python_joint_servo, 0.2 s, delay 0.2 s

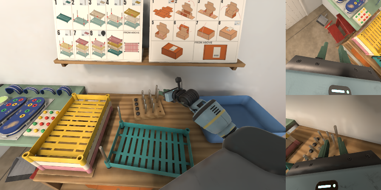R joints 35 42 -9 96 -147 38 11, 629 -420 161, 90 6 -43, 7 -100 0, 28. L joints 59 126 -46 134 -91 36 33, 368 494 334, 61 5 -79, 8 -100 0, 35. Torso joints 456. Base. Head -27 40. Camera 159 -39 631, 68 -35 -64, -45 -89 0
right.servo_j([0.610, 0.728, -0.165, 1.668, -2.563, 0.667, 0.200])
right.gripper.move(0.028)
left.servo_j([1.022, 2.200, -0.811, 2.331, -1.589, 0.624, 0.573])
left.gripper.move(0.035)
torso.move(0.456)
base.move(0.000, 0.000, 0.000)
head.move(-0.471, 0.699)

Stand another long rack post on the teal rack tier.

right.servo_j([0.746, 0.665, -0.252, 1.458, -2.529, 0.588, 0.110])
head.move(-0.469, 0.701)
